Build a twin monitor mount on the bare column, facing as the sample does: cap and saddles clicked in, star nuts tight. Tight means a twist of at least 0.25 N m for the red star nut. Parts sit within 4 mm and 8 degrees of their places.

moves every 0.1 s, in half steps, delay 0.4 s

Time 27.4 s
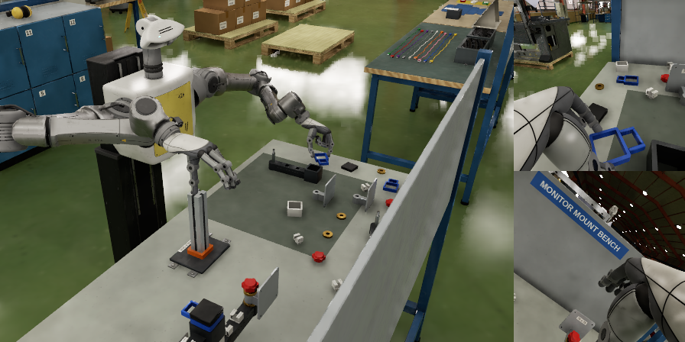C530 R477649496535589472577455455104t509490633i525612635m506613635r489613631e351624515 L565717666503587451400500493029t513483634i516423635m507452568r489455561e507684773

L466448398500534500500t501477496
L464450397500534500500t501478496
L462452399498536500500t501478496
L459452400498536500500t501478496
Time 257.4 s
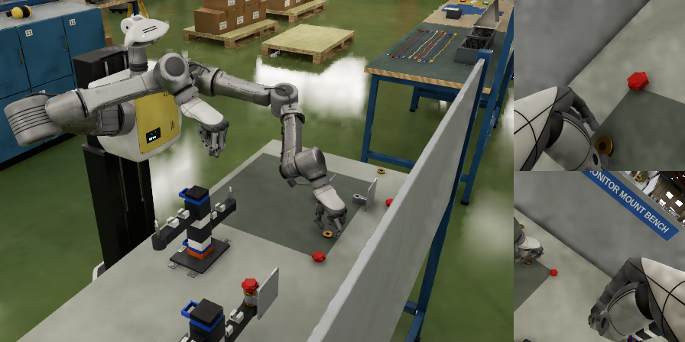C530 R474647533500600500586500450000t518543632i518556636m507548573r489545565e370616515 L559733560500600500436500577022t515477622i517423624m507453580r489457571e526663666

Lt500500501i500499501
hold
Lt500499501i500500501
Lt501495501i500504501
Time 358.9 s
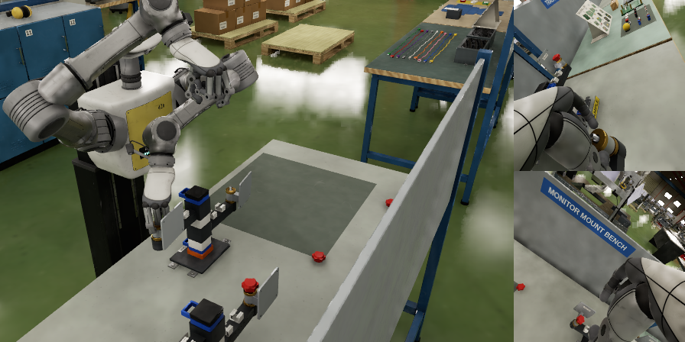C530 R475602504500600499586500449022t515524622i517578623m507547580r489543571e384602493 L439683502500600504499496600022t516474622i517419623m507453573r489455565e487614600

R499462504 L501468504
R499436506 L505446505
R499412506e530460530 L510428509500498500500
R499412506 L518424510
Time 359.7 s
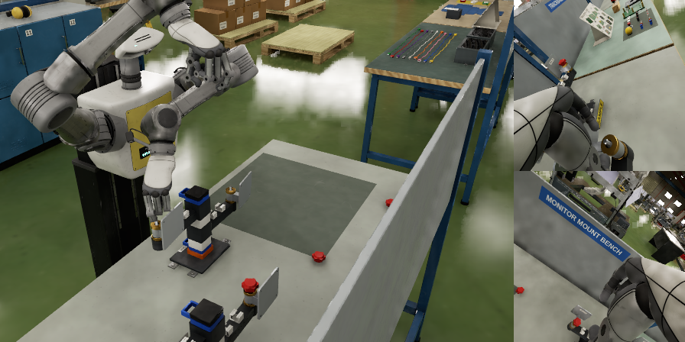C530 R476587504500600500586500450022t515524622i517578623m507547580r489543571e391593499 L441670502500600504498496600022t515476622i517422623m507453580r489457571e487608604

L509490506
hold
hold
L497498503
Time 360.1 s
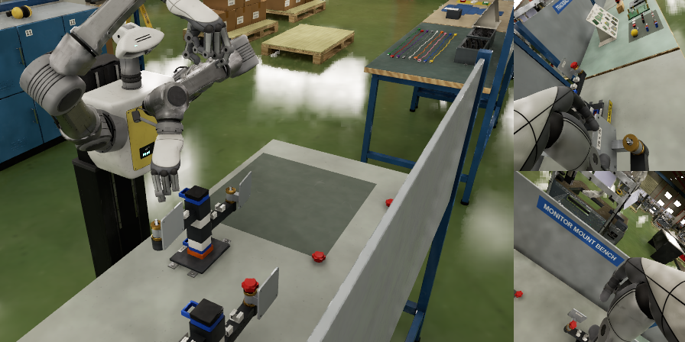C530 R475580504500600500586500449022t515524622i517578623m507547580r489543571e392590502 L447660504500600505496495600022t515476622i517422623m507453580r489457571e488604607

hold
hold
L497498503
hold
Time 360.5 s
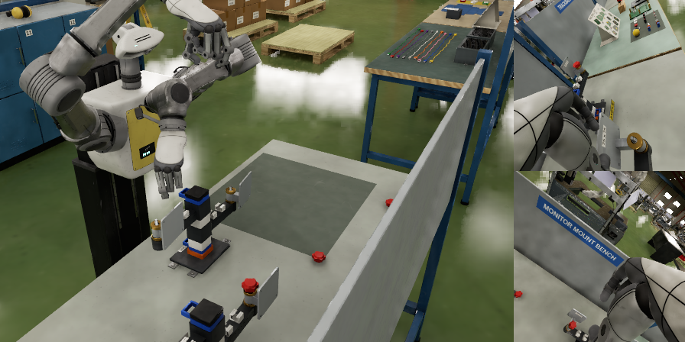C530 R475580504500600499586500449022t515524622i517578623m507547580r489543571e392590502 L448659504500600505496495600022t515476622i517422623m507453580r489457571e488604607

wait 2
Lt500501500i500498501m500500501
Lt498506506i500491508m499499513
Lt496518511i502478512m498489534
Lt494528510i505472509m499459549
Lt496525504i507481503m501444540
Li507490500m502451519
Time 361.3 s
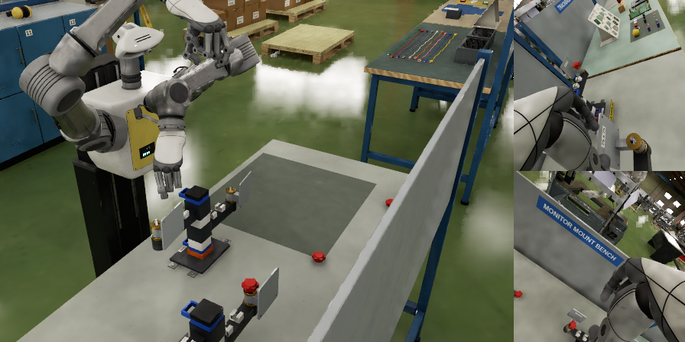C530 R475580504500600499586500449022t515524622i517578623m507547580r489543571e392590502 L447659504500600505496495600025t515478624i517419627m507453584r489457571e488604607

Lt499507498i504495499m502471503
hold
Lt500502500
hold
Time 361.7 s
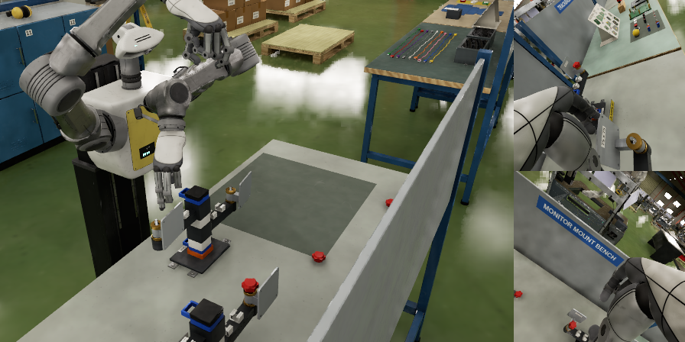C530 R475580504500600499586500449022t515524622i517578623m507547580r489543571e392590502 L447659504500600505496495600090t509505634i523392636m506407635r489457571e488604607

L503498505t501495501i500504501m500501500
L522498509500498500500t501491501i500507501m500505500
L548500515502496500500t502489500i500510500m500508500
L577514522502494500500t502490500i500510500m500510500
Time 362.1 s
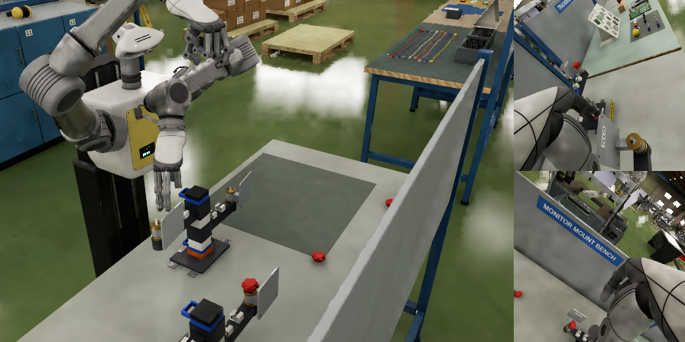C530 R475580504500600499586500449022t515524622i517578623m507547580r489543571e392590502 L447659504500600505496495600104t509510633i525388635m507388635r489457571e488604607

L598530527504494501500t502490500i500510500m500511500
L604542530504494501500t502490500i500510500m500511500e554526533
L602546530504492499500t502489500i500510500m500511500
L602548530504492499500t502489500i500510500m500511500
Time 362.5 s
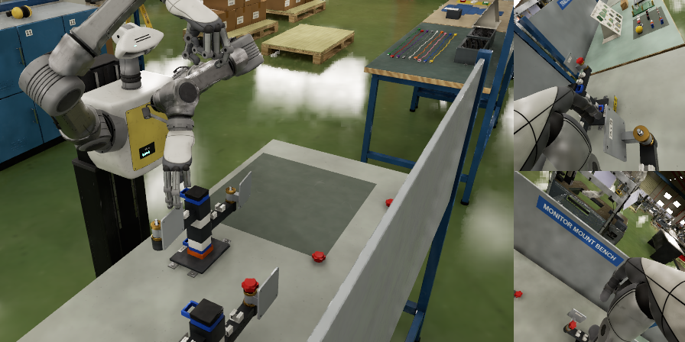C530 R475580504500600499586500449022t515524622i517578623m507547580r489543571e392590502 L457660507500600506494494600084t511498634i525399635m507396635r489457571e494605611

L600548529504492501500t501496500i500505500m500511500
L600550529504492501500t500498500i500505500m500505500
L600554529504492499500t500498500i500504500m500504500e537536527
L598556529502494499500t501487498i500507499m500506498r500500499e533536524
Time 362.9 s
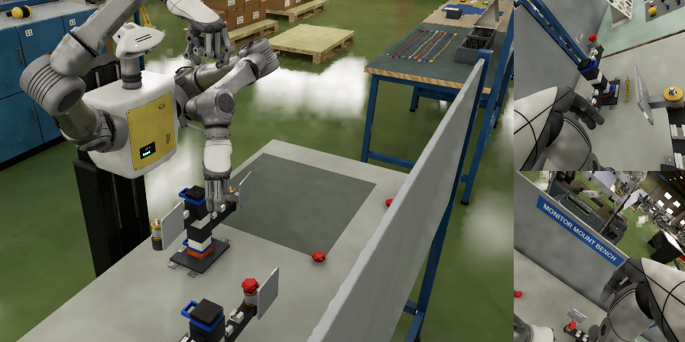C530 R476580504500600499586500449022t515524622i517578623m507547580r489543571e391590502 L481671513499600509488491599057t513485634i525412636m507410635r489457571e506611619

L597556526502494499500t500501500i500501500m500501500r500500501
L596558528504492499500t500500501i500501500m500501500
L594560528504492501500t499504501i500498500m500498501r500500501
L593562526502494500500
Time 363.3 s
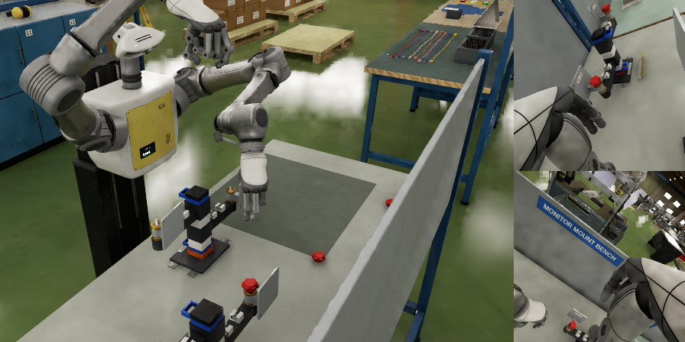C530 R476580504500600499586500449022t515524622i517578623m507547580r489543571e391590502 L503683519498599511483488598045t514479634i525418635m507418635r489457571e514619626

L593564526502494499500e518548510
L590568527502492499500e515548506
L586570526502492500500e512554501
L575572523502494500500
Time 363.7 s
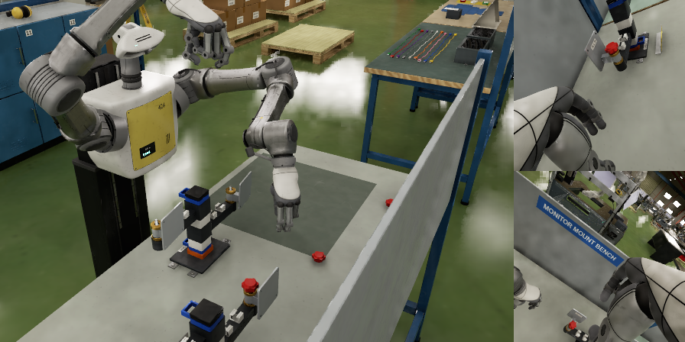C530 R475580504500600499586500449022t515524622i517578623m507547580r489543571e391590502 L521695524496599514478486597045t514480634i525418635m507418635r489457572e519627629

L561568518502496499500
L542558514
L524550510
L509528506
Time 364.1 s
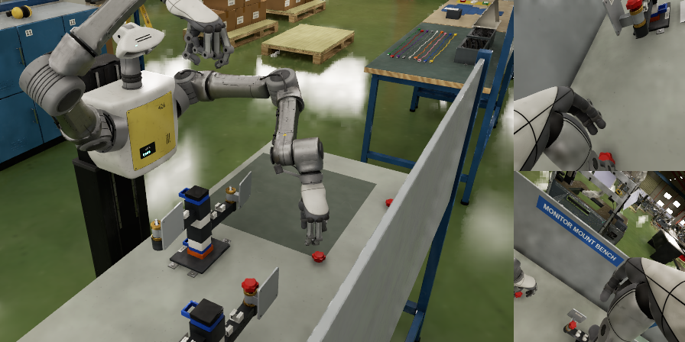C530 R475580504500600499586500449022t515524622i517578623m507547580r489543571e391591502 L543712529495599516473483595046t513480634i525418635m507418635r489457572e524640631

hold
L497498503500498500500
hold
L500498502
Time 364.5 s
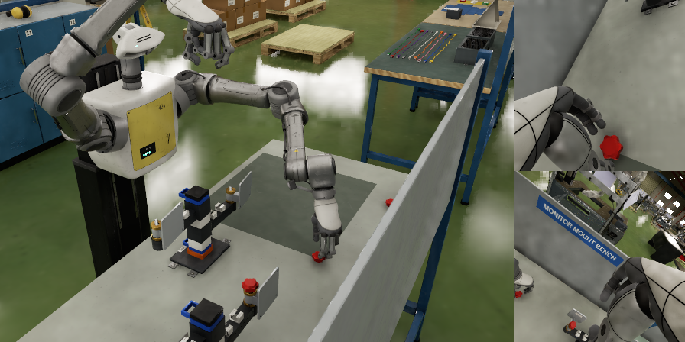C530 R476580504500600499586500449022t515524622i517578623m507547580r489543571e391591502 L549723531495598517472482594046t513480634i525418635m507418635r489457572e524648631

hold
hold
L498510501
L498524500
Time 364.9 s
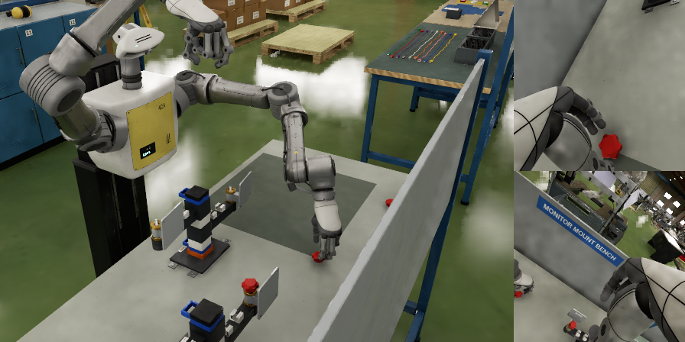C530 R475580504500600499586500449022t515524622i517578623m507547580r489543571e391591502 L549723531495598517472482594046t513480634i525418635m507418635r489457572e524648631

L500528500
L500522502
L497514503e496508491
L497508503
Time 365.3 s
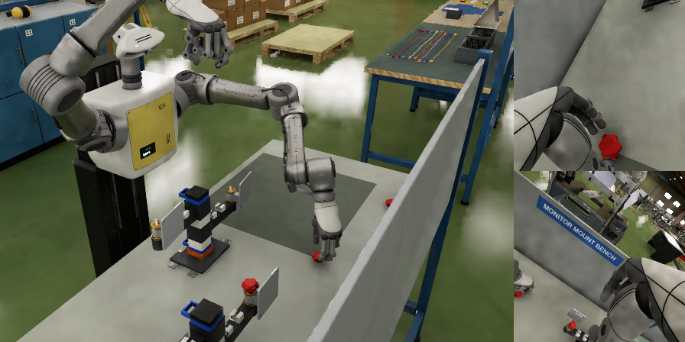C530 R475580504500600499586500449022t515524622i517578623m507547580r489543571e391591502 L549725531495598517472482594046t513480634i525418635m507418635r489457572e524649630

L499504504
L499502504498500500500
hold
hold
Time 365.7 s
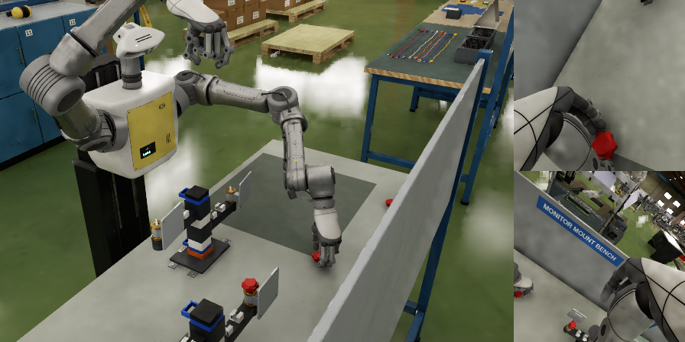C530 R476580504500600499586500449022t515524622i517578623m507547580r489543571e391590502 L549730530495598517472482594046t513480634i525418635m507418635r489457572e524652629

hold
Lt500498500i500501501m500501500
Lt501495500i500504500m500505500
Lt501495500i500504500
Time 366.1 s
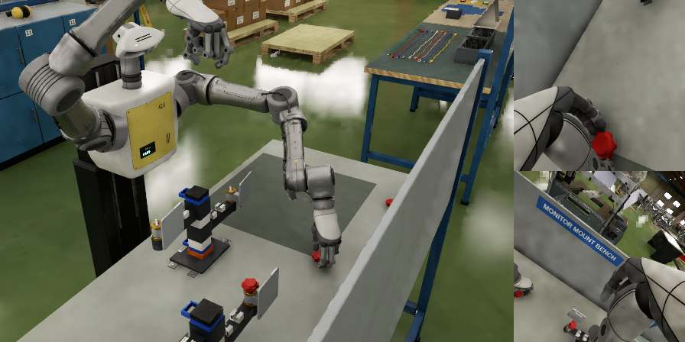C530 R476580504500600499586500449022t515524622i517578623m507547580r489543571e391590502 L549730531495599516472483594046t513480634i525418635m507418635r489457572e524652629

Lt501495500i500505500m500505500
Lt501496500i500504500m500505500
Lt500501500i500505500m500502500
Lt500497499i500502499
Lt501485497i499505499m500505498r500500497
Lt502475494i499508498m499510497
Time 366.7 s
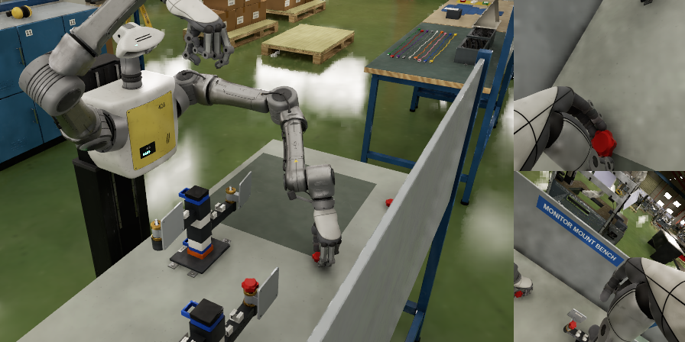C530 R476580504500600499586500449022t515524622i517578623m507547580r489543571e391590502 L549731531495599516472483594037t514476634i525422635m507423635r489457572e524652629

Lt502474493i499511498m499512496r500500497
Lt502475493i499514497m499513496r500500497
Lt502476493r500500497
Lt502476493r500500497
